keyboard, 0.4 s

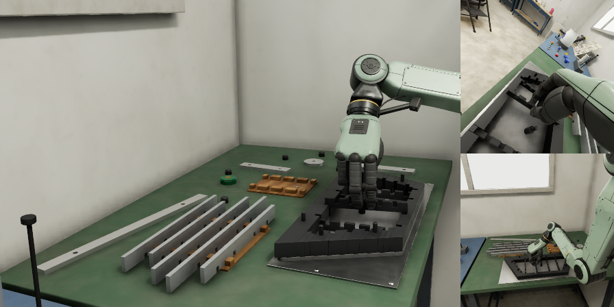R 254 357 991, 1 100 -2, -41 -1 -91, 2, tips 19 46 148, 31 67 150, 8 67 150, -14 51 67. Base. Camera 417, -1 25 97, 100 4 0

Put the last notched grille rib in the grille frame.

> a3 f1 s3 i1 j2 x2
